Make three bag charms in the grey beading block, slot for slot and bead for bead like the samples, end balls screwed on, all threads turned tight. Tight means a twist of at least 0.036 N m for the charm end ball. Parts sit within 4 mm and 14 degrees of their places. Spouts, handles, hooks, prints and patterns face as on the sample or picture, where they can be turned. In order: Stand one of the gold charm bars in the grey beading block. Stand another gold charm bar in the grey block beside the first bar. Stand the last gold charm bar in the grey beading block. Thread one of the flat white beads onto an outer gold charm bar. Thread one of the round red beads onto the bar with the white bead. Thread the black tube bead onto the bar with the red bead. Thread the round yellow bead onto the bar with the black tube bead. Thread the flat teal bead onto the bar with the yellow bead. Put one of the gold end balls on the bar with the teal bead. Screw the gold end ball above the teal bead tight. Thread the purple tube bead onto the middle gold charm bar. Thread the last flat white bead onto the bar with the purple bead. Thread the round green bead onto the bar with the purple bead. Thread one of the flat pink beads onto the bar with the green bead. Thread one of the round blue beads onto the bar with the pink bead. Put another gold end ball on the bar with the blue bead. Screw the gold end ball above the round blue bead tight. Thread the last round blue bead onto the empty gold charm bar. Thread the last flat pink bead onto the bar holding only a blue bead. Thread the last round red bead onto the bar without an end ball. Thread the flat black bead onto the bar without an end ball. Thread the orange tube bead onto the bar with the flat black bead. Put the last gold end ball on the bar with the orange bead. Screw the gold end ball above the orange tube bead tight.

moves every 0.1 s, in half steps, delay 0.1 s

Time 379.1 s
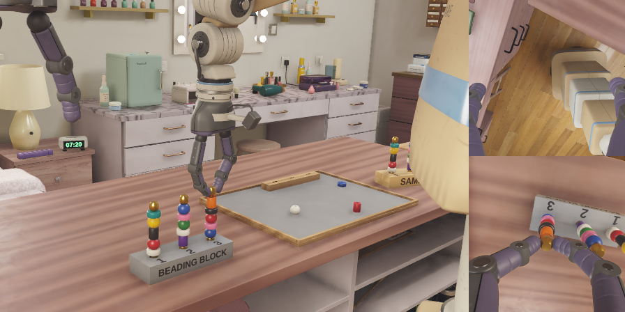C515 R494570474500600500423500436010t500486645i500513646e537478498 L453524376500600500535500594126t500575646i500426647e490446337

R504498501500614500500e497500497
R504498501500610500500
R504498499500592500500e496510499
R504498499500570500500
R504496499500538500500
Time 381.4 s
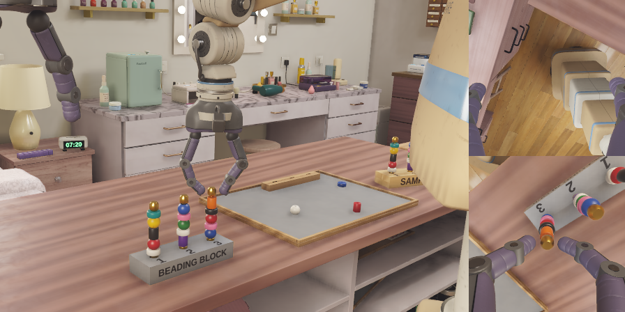C515 R494570474500600500404500473022t500480646i500519647e537476498 L453524376500600500535500594126t500575646i500426647e490446337

R503498499500394500500
R503498499500394500500
R502498501500394500500e496478482
R504496501500394500500e497486486
R504496499500394500500e498502495
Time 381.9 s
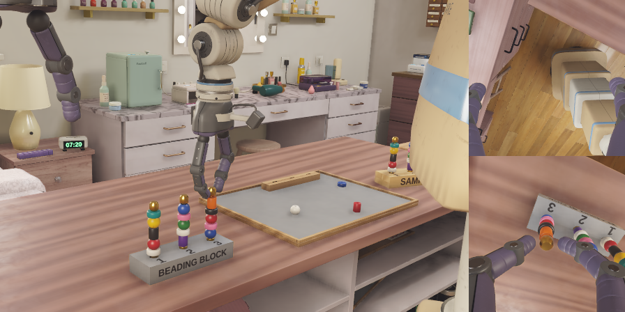C515 R494570474500600500460500408022t500480646i500519647e537471495 L453524376500600500535500594126t500575646i500426647e490447337

R504498499500394500500
R504498501500392500500e498504495
R504496501500392500500
R504498501500392500500e498502495
R503498499500394500500e498504495
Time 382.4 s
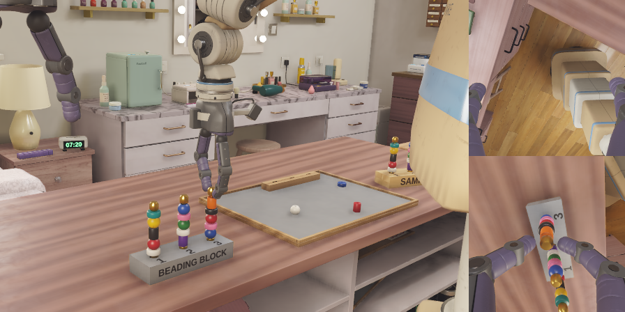C515 R494570474500600500563500422022t500480646i500519647e537470495 L453524376500600500535500594126t500575646i500426647e490447337

R503498499500394500500e498510499
R504496499500392500500
R504496501500392500500e499502497
R504498501500392500500e499502497
R504498501500392500500e499502497
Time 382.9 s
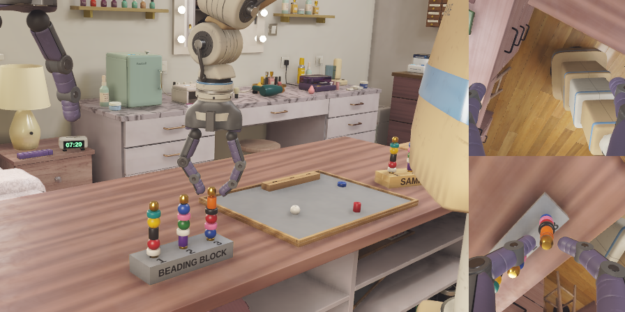C515 R494570474500600500600500509022t500480646i500519647e536470495 L453524376500600500535500594126t500575646i500426647e490447337

R504496499500394500500e499502497
R504498499500392500500e498508499
R502498501500398500500
R502498501500414500500e499502497
R504496501500434500500
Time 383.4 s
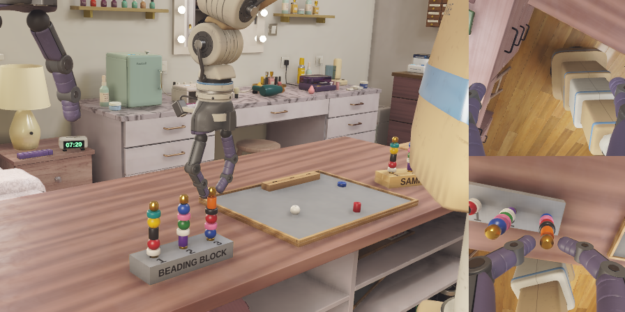C515 R494570474500600500551500586022t500480646i500519647e536470494 L453524376500600500535500594126t500575646i500426647e490447337

R504498501500462500500
hold
hold
hold
Rt500505500i500495500
hold
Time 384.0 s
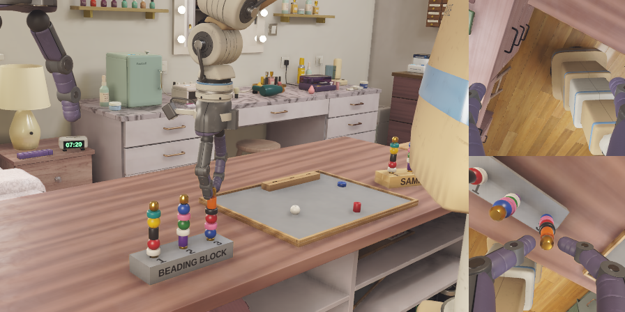C515 R494570474500600500529500596022t500480646i500519647e536470494 L453524376500600500535500594126t500575646i500426647e490447337

Ri500495500
Rt500501500i500498500
Rt500504499i500494498
Rt500506498i500492497
R504496499500514500500i500492497
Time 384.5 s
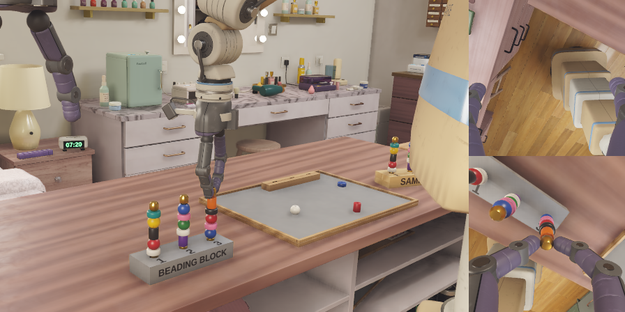C515 R494570474500600500529500596011t500486646i500513646e536470494 L453524376500600500535500594126t500575646i500426647e490447337

R504496499499536502500
R502498501499562502500
R504498501500586500500
R504498499500604500500
R504498499500606500500
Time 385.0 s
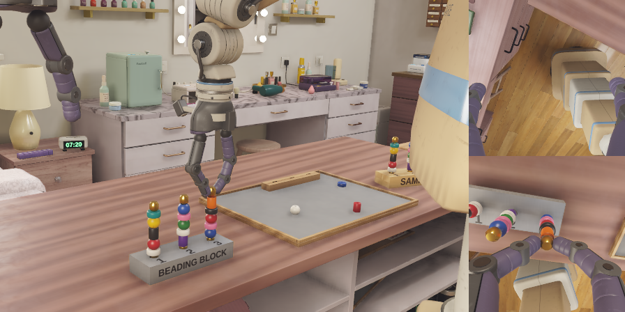C515 R494570474500600500580500560010t500486646i500513646e537474497 L453524376500600500535500594126t500575646i500426647e490447337

R502498501500606500500
R503498499500608500500
R504498499500606500500e498514499
R504496501500608500500
R502496501500606500500e497502497
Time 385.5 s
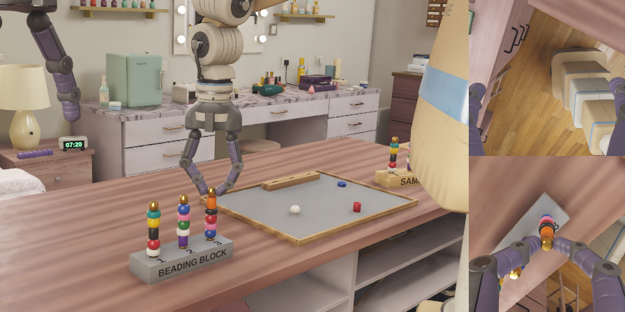C515 R493570474500600500595500468010t500486646i500513646e537478498 L453524376500600500535500594126t500575646i500426647e490447337

R504498501500608500500e498502495
R504498499500606500500e497500497
R504498499500606500500e497500497
R504498501500608500500
R504496501500608500500e497500497
